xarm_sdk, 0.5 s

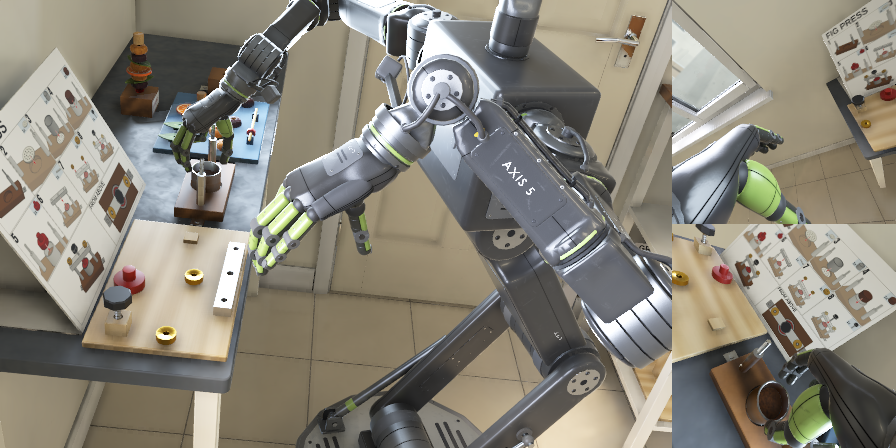R 438 -262 73, -1 0 -100, 98 20 -1, 56, tips 15 11 124, 24 82 125, 6 82 125, -10 40 66, -22 39 59. L 407 358 325, 0 -1 -100, -100 0 0, 96, tips 15 12 123, 21 -106 124, 4 -106 125, -13 -107 122, -28 -104 102. Base. Camera 613 987 806, -28 -78 -56, -96 26 13
right.set_servo_cartesian([438.2, -262.1, 73.0, -179.5, 0.2, 101.7])
right.set_gripper_position(495)
right.move_thumb(14.7, 11.1, 124.4)
right.move_index(23.8, 82.2, 125.4)
right.move_middle(6.3, 81.9, 125.4)
right.move_ring(-9.5, 40.4, 66.1)
right.move_little(-21.6, 39.4, 59.0)
left.set_servo_cartesian([406.8, 357.9, 325.0, -179.9, -0.3, -90.0])
left.set_gripper_position(850)
left.move_thumb(15.1, 12.0, 123.1)
left.move_index(21.1, -105.7, 124.2)
left.move_middle(4.0, -106.2, 125.3)
left.move_ring(-12.5, -106.9, 121.5)
left.move_little(-28.1, -104.4, 102.2)
base.move(0.0, 0.0, 0.0)

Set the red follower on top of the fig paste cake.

right.set_servo_cartesian([448.5, -222.7, 98.9, -179.5, 0.2, 100.7])
right.set_gripper_position(496)
right.move_thumb(14.8, 10.8, 124.3)
right.move_index(23.8, 83.0, 125.4)
right.move_middle(6.2, 82.1, 125.5)
right.move_ring(-9.5, 40.6, 65.9)
right.move_little(-21.5, 39.2, 59.1)
left.set_servo_cartesian([406.4, 357.5, 325.3, -179.9, -0.4, -90.0])
